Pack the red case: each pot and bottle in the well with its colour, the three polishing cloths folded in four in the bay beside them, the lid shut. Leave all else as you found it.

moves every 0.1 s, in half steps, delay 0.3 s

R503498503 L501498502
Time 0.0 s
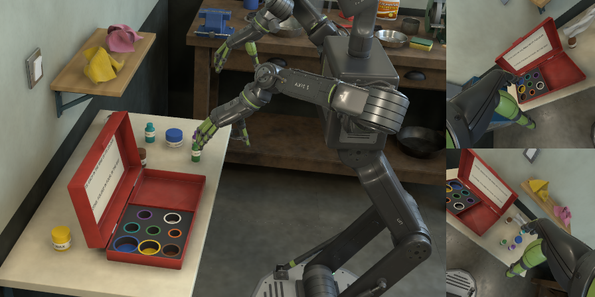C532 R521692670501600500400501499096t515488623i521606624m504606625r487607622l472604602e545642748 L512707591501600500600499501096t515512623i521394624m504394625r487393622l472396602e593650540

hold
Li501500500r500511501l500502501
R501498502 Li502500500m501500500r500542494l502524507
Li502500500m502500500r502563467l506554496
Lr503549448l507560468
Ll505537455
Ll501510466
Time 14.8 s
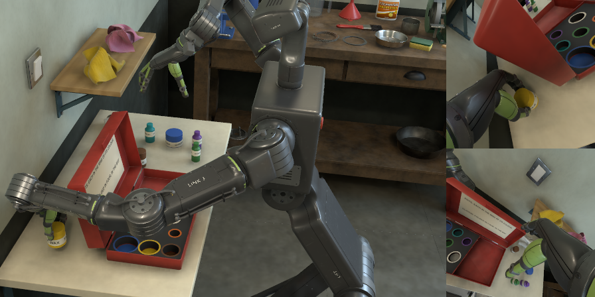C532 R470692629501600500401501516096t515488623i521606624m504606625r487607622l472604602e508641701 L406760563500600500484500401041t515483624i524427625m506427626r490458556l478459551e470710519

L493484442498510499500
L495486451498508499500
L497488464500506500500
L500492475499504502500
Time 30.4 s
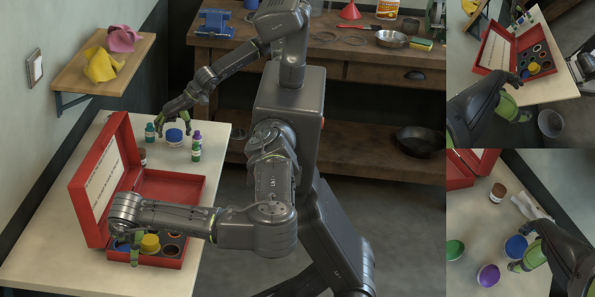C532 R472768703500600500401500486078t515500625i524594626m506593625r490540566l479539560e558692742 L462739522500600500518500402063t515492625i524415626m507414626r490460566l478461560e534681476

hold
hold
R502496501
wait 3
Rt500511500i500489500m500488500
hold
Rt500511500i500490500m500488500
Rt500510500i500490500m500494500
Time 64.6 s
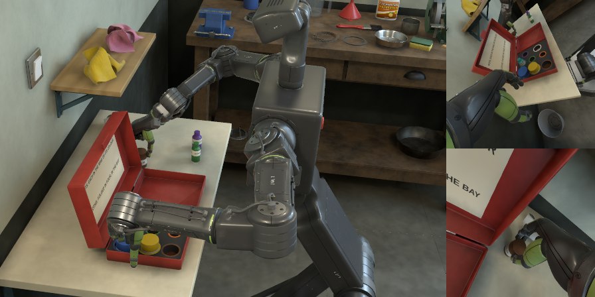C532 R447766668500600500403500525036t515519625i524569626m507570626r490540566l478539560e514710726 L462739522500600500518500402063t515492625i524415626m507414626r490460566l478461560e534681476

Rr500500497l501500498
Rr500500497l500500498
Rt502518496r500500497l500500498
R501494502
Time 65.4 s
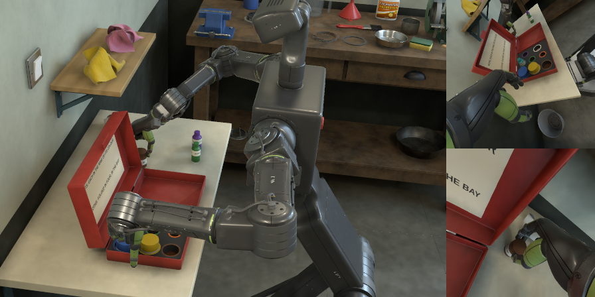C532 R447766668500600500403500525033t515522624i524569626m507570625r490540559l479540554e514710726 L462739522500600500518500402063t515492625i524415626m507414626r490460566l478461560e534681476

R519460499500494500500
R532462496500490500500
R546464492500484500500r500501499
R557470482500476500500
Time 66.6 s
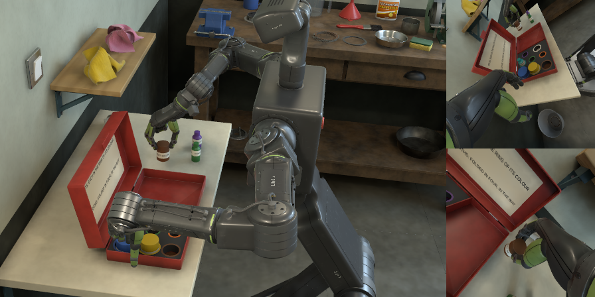C532 R468751654499600500401499488033t515522624i524569626m507570625r490543556l478542551e517704730 L462739522500600500518500402063t515492625i524415626m507414626r490460566l478461560e534681476

R519496406498466499500
R519496406500468500500
R519496408499470502500
R516496409499472502500
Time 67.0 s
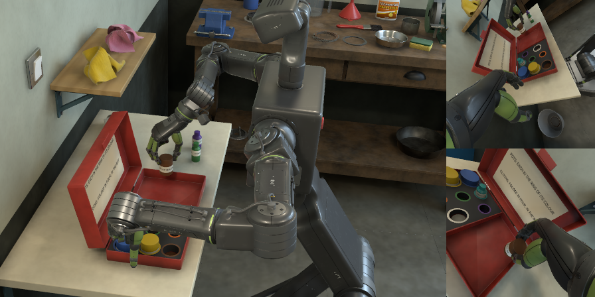C532 R471751634500600500406500465033t515522624i524569626m507570625r490543556l478542551e503706719 L462739522500600500518500402063t515492625i524415626m507414626r490460566l478461560e533681476

R515496413498476499500
R515498415498480499500
R514500417498484499500
R514500419499486502500
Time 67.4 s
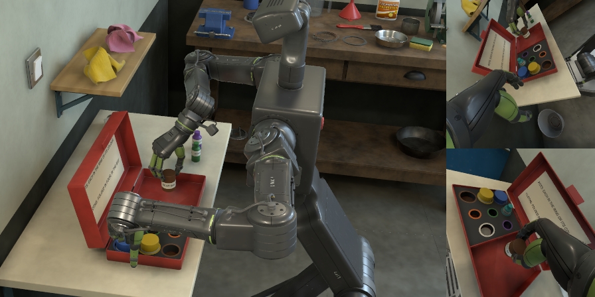C532 R475750613500600500417500444033t515522624i524569626m507570625r490543556l478542551e491707704 L462739522500600500518500402063t515492625i524415626m507414626r490460566l478461560e534681476

R513498421499486502500
R513498421500486500500
R513498421498486499500
R513500421498486499500
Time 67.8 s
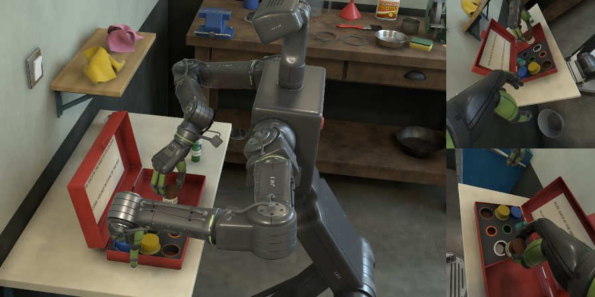C532 R478751595500600500425500434033t515522624i524569626m507570625r490543556l478542551e483708688 L462739522500600500518500402063t515492625i524415626m507414626r490460566l478461560e534681476

R513500421499486502500e493508426
R512502426499488502500
R510504439498490499500
R506510454498492499500
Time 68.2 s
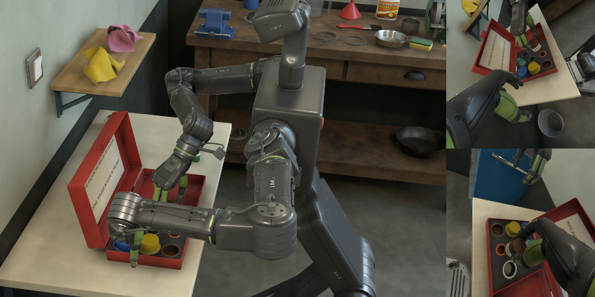C532 R480751577501600500432500426033t515522624i524569626m507570625r490543556l478542551e479707671 L462739522500600500518500402063t515492625i524415626m507414626r490460566l478461560e534681476

R504516470
R501518482499498502500
R501516490
R501514496
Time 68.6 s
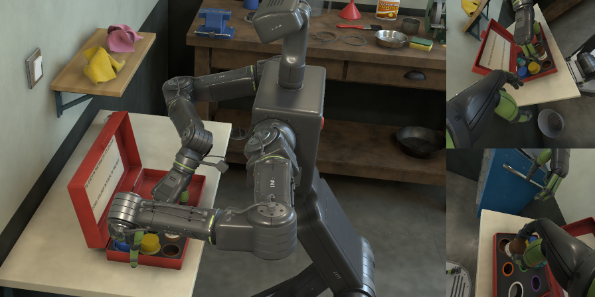C532 R482752564501600500438500421033t515522624i524569626m507570625r490543556l478542551e479709659 L462739522500600500518500402063t515492625i524415626m507414626r490460566l478461560e534681476

R500510500
R500504500
hold
hold
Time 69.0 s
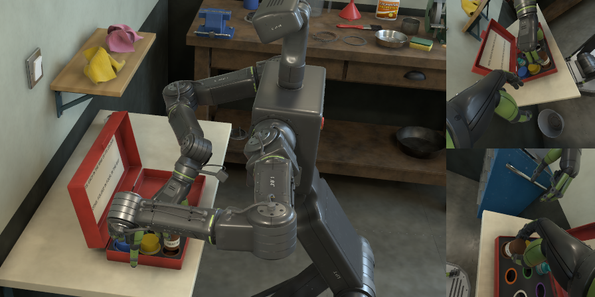C532 R481757560500600500439500421033t515522624i524569626m507570625r490543556l478542551e480710656 L462739522500600500518500402063t515492625i524415626m507414626r490460566l478461560e533681476

Rt503518496r500501500
hold
hold
R503498503
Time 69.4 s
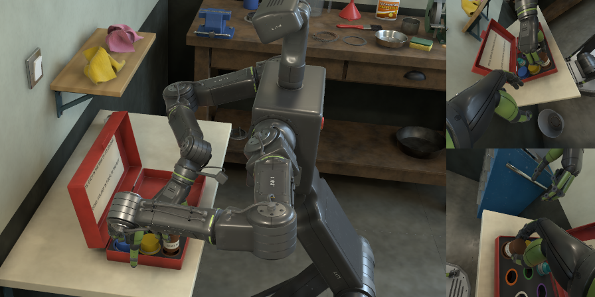C532 R481757560500600500439500421033t515522624i524569626m507570625r490543556l478542551e480711656 L462739522500600500518500402063t515492625i524415626m507414626r490460566l478461560e533681476

hold
R503500503
R503502503
R503506503
R501508502e503512495
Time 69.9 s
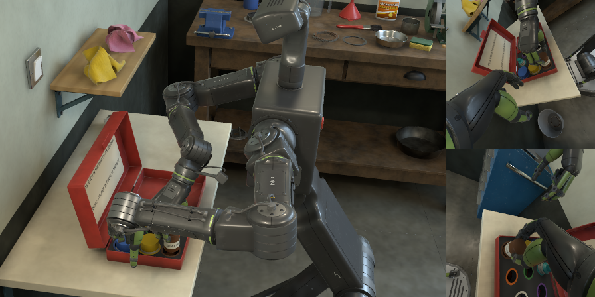C532 R481757560500600500439500421033t516521624i524569626m507569625r490543556l478542551e480711656 L462739522500600500518500402063t515492625i524415626m507414626r490460566l478461560e534681476

R501510502e507522498
R502512501e509528498
R502514501t501519496i499491498m499492498e509528496
R503516503e509524498
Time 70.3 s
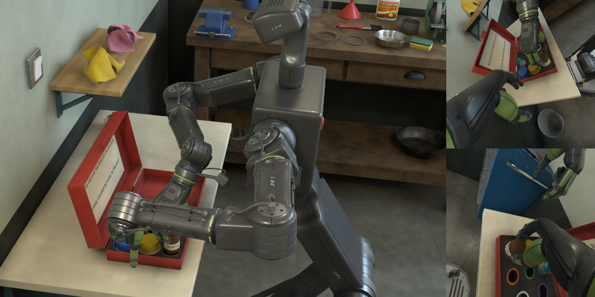C532 R481759561500600500439500421033t516521624i524569626m507569625r490543556l478542551e480712656 L462739522500600500518500402063t515492625i524415626m507414626r490460566l478461560e534681476

R501512502
R501512502
R503512503
R504508501
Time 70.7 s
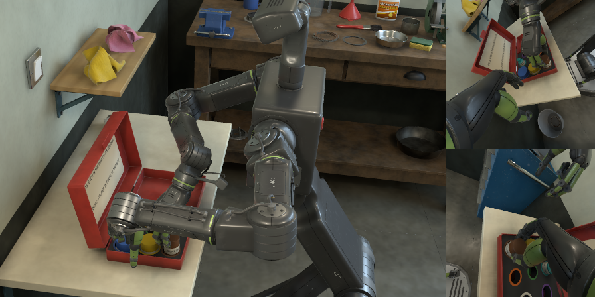C532 R481762560500600500439500421033t516522625i524569626m506570625r490543556l478542551e482718656 L462739522500600500518500402063t515492625i524415626m507414626r490460566l478461560e534681476

R502504501t500518495m500491497
hold
hold
Rt500513497i499493498m500493498
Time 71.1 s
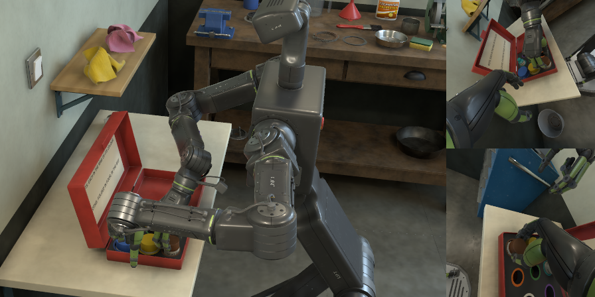C532 R481765561500600500439500421033t516522625i524569626m506570626r490543556l478542551e483719657 L462739522500600500518500402063t515492625i524415626m507414626r490460566l478461560e534681476

Rt500505499i500498499m500498499
Rt500499500i500501500m500501500
Rt500497500i500503500m500503500
Rt500495500i500505500m500505500
Rt500491500i500511500m500510500r500498503l500498504
Rt500495500i500508500m500507500r500499503l500499503
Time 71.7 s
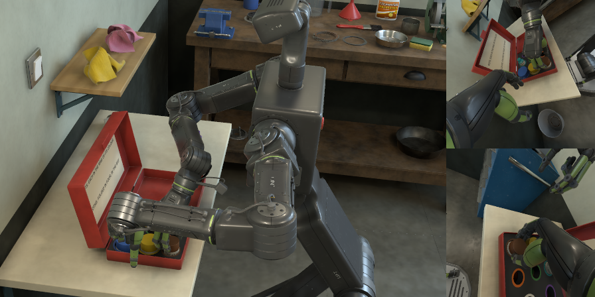C532 R481765560500600500439500421036t516520624i524570626m506571626r490543556l478542551e483719657 L462739522500600500518500402063t515492625i524415626m507414626r490460566l478461560e533681476

Rr500498506l501498505
Rr500500504l501499503
Ri500499500r500500504
Rr500500502l500500502
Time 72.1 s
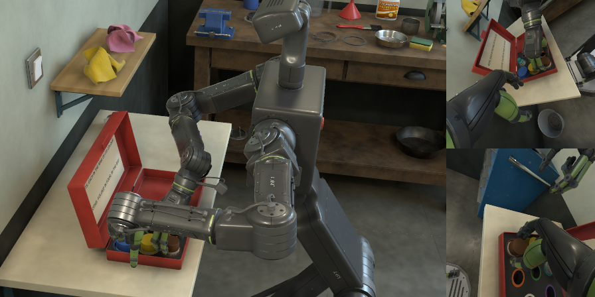C532 R481765560500600500439500421052t515513624i524580626m506580626r490542558l478540553e483719657 L462739522500600500518500402063t515492625i524415626m507414626r490460566l478461560e533681476

Rr500500502
Rr500500502l500500502
hold
Rr500499501l501500502
Rr500499501
R503494503
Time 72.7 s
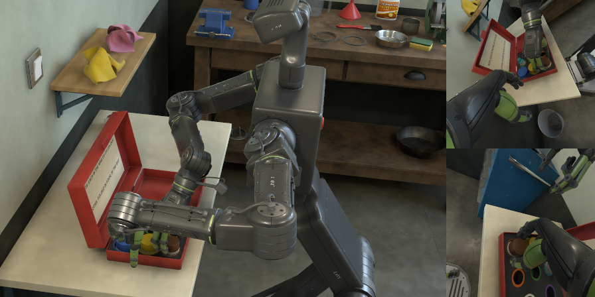C532 R481765560500600500439500421052t515513624i524580626m506580626r490541565l478539559e483719657 L462739522500600500518500402063t515492625i524415626m507414626r490460566l478461560e533681476

R503488503
R501480502
R503472505t500502500i500499500m500499500
R502466515500502500500t500501500
R501464527500504500500
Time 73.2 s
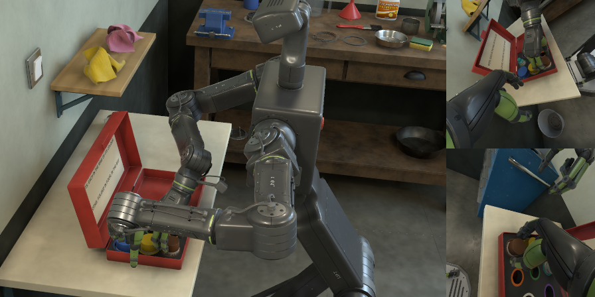C532 R481764561500600500439500421052t515513624i524580626m506580626r490540566l479539560e483719657 L462739522500600500518500402063t515492625i524415626m507414626r490460566l478461560e533681476

R499466541500508500500t500501500m500499500
R499470558500510500500i500499500e497492543
R499472572500512500500t500505499i499497499m500497499r500500499l500500499e499496556
R499474581500514500500t499500500i500499500m500499500r500499500e502492561
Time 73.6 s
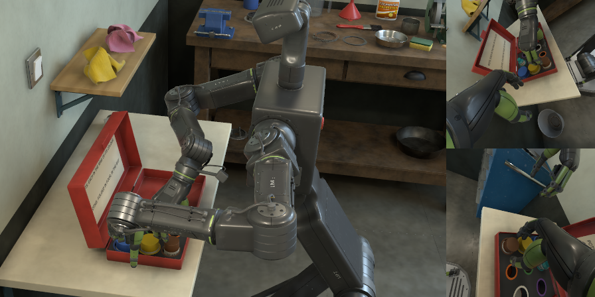C532 R481757564500600500438500422050t515514624i524579626m506579626r490540566l479539560e481715659 L462739522500600500518500402063t515492625i524415626m507414626r490460566l478461560e533681476

R498474584500516500500t500505500i500497500m500497500r500500499e505488566
R498476584500516500500t500500501i500500501m501500500r500500501e509488567
R497478586501516498500l500500501e514490570
R495480588501516498500e519492574
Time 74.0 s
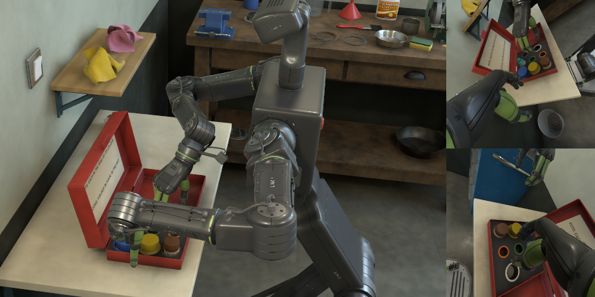C532 R480752580499600499430499428046t515516624i524577625m506577625r490540566l479539559e481714671 L462739522500600500518500402063t515492625i524415626m507414626r490460566l478461560e534681476

R494484592502516501500i500500499
R493488595502518501500i500499499m499499500
R492492599500522500500
R491496601500522500500t500501499
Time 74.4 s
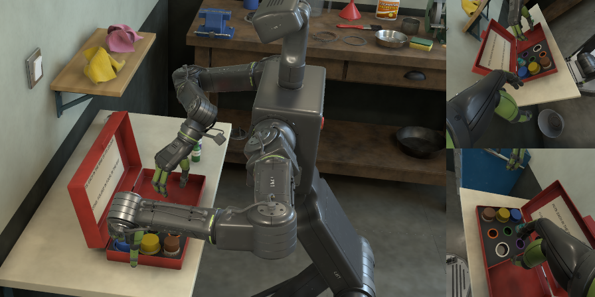C532 R479747598500600499422500437045t515517625i524577626m507577625r490540566l479539560e484712687 L462739522500600500518500402063t515492625i524415626m507414626r490460566l478461560e534681476

R491500603501522498500
R491500603501522498500t500502500
R488498605502524501500t499500500
R488498605502524501500
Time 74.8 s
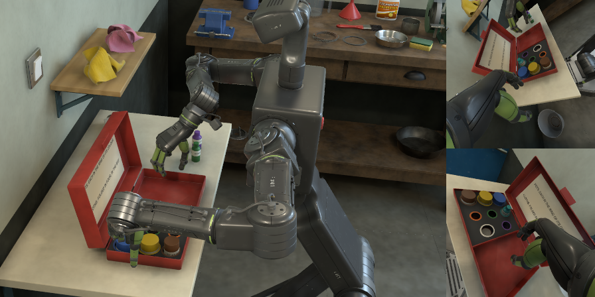C532 R477746619500600499413499450043t515518624i524576625m506576625r490540567l479539560e493710706 L462739522500600500518500402063t515492625i524415626m507414626r490460566l478461560e534681476

R489498603500522500500
R492498599500522500500
R492498589500520500500
R492498575500516500500t501500500
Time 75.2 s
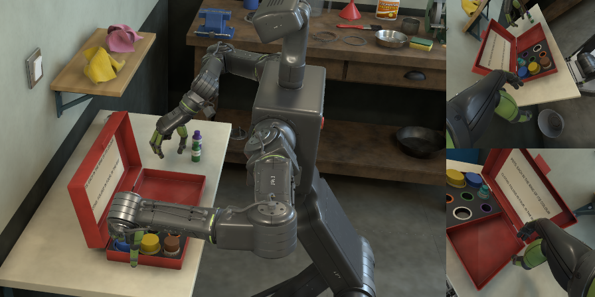C532 R474746642500600500406500466043t515518624i524576625m506576625r490540567l479539560e509707724 L462739522500600500518500402063t515492625i524415626m507414626r490460566l478461560e534681476

R496500555502512501500
R496500536502508501500
R500498516
hold
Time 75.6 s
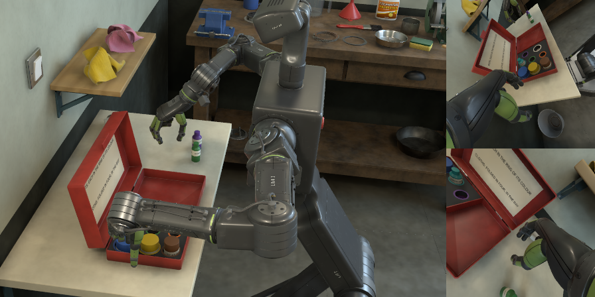C532 R472746658500600499402500478043t515518624i524576625m506576625r490540567l479539560e526703735 L462739522500600500518500402063t515492625i524415626m507414626r490460566l478461560e534681476

R502498501
hold
hold
hold
R500498500
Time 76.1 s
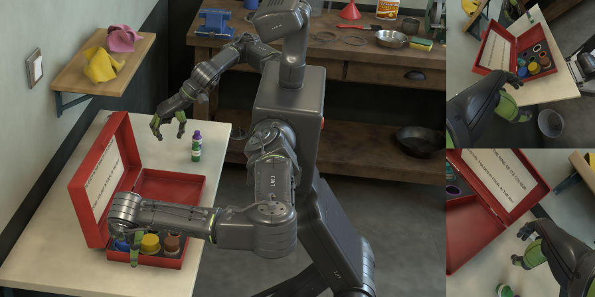C532 R471746662500600500402500481043t515518624i524576625m506576625r490540567l479539560e530702736 L462739522500600500518500402063t515492625i524415626m507414626r490460566l478461560e534681476

R500500500
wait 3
B496498500
B486490500
B474481500
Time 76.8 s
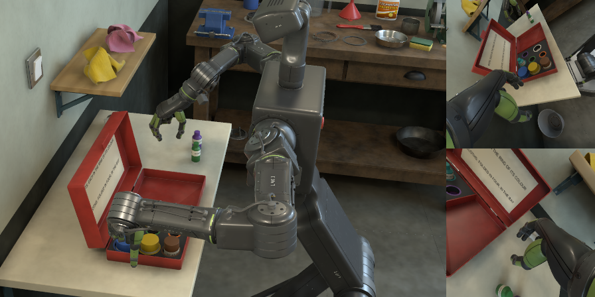C532 R471746662500600500402500481043t515518624i524576625m506576625r490540567l479539560e529702736 L462739522500600500518500402063t515492625i524415626m507414626r490460566l478461560e533681476

B467476500
B467476500
B475482500
B488492500
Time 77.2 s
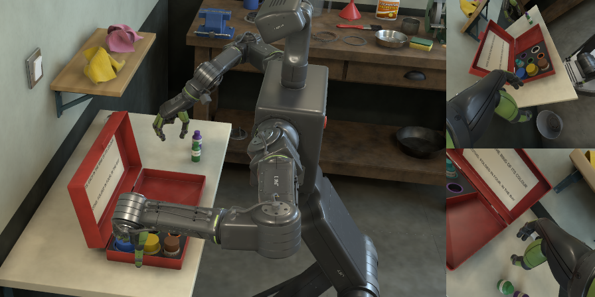C532 R474747663501600501402501481043t515518624i524576625m506576625r490540567l479539560e536702739 L464740523500600501518500402063t515492625i524415626m507414626r490460566l478461560e540681478

hold
hold
hold
hold
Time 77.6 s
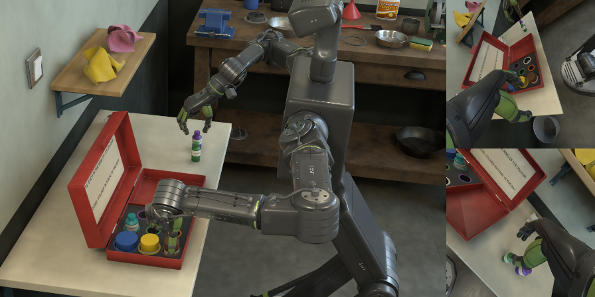C532 R492746672499600500402499482043t515518624i524576625m506576625r490540567l479539560e547702745 L482738532498600499518500402063t515492625i524415626m507414626r490460566l478461560e551681484

hold
hold
hold
hold
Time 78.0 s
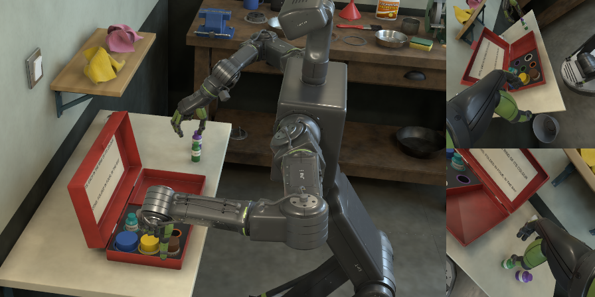C532 R487747670500600500402500481043t515518624i524576625m506576625r490540567l479539560e546702744 L478740530500600500518500402063t515492625i524415626m507414626r490460566l478461560e551681484

hold
R502500509500502500500
R505500520
R508500533500506500500
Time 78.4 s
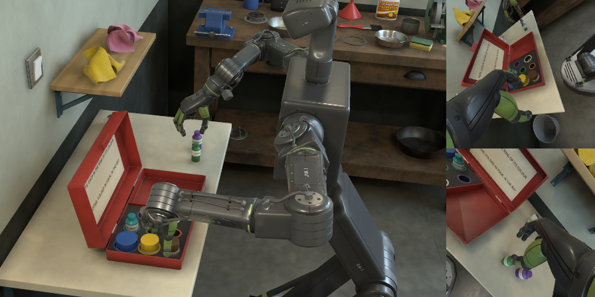C532 R489746671500600500402500481043t515518624i524576625m506576625r490540567l479539560e547702744 L479739531499600500518500402063t515492625i524415626m507414626r490460566l478461560e551681484

R509502544500508500500
R508504554500510500500
R508504562500512500500
R508508562500512500500
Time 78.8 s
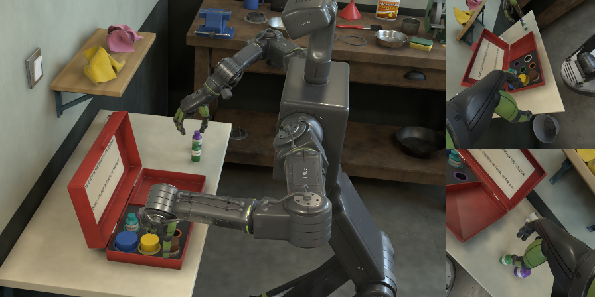C532 R489747674500600500401500484043t515518624i524576625m506576625r490540567l479539560e550701746 L479739530500600500518500402063t515492625i524415626m507414626r490460566l478461560e551681484

R509512558500510500500
R507516550500508500500
R506516541500508500500
R504516530500506500500
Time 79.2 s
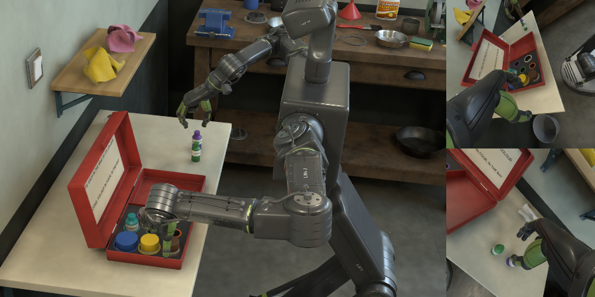C532 R490748685500600500400500491043t515518624i524576625m506576625r490540567l479539560e562698749 L479739530500600500518500402063t515492625i524415626m507414626r490460566l478461560e551681484

R504514524500504500500
R502510517500504500500
R501506511
hold
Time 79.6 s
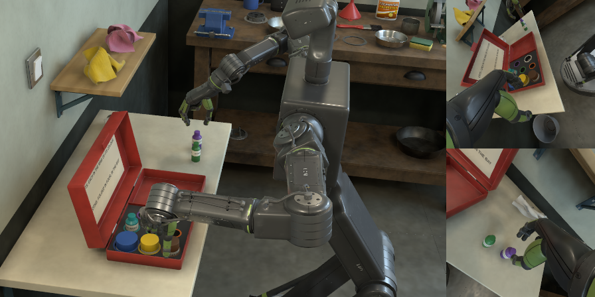C532 R491751694500600500400500497043t515518624i524576625m506576625r490540567l479539560e570696750 L479739530500600500518500402063t515492625i524415626m507414626r490460566l478461560e551681484

R501500502
hold
hold
R502504501t500503500i500499500m500499500r500500499l500500499
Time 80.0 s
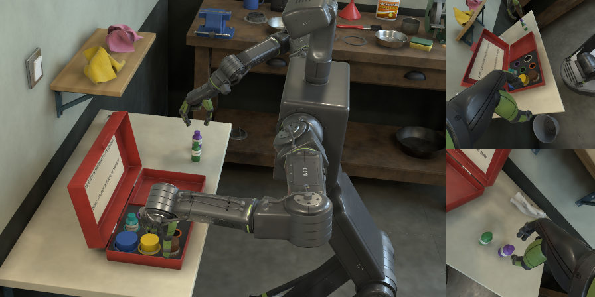C532 R491753697500600500400500499043t515518624i524576625m506576625r490540567l479539560e572696750 L479739530500600500518500402063t515492625i524415626m507414626r490460566l478461560e551681484

R502508501t500508499i500496500m500496499r500500498l500500498
R501514498t500503500i500499500m500498500r500500499l500500499
R501520498t500498500m501500500r500500501l500500501
R501524498m500501501r500500501
R500526500
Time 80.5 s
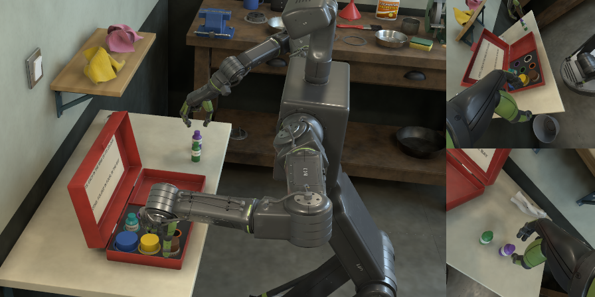C532 R492755697500600500400500499036t515523624i524574625m506574625r490540565l478539559e572696750 L479739530500600500518500402063t515492625i524415626m507414626r490460566l478461560e551681484

R502524501
R502520501
R502512501
R502508501
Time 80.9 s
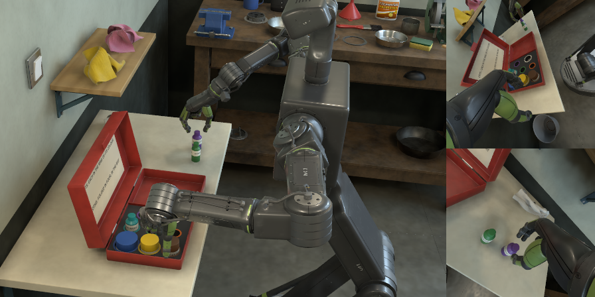C532 R491760697500600500400500499040t515519624i524575625m506574626r490540566l478539560e571698750 L479739530500600500518500402063t515492625i524415626m507414626r490460566l478461560e551681484

hold
hold
hold
Rt500505500i500496500m500494499
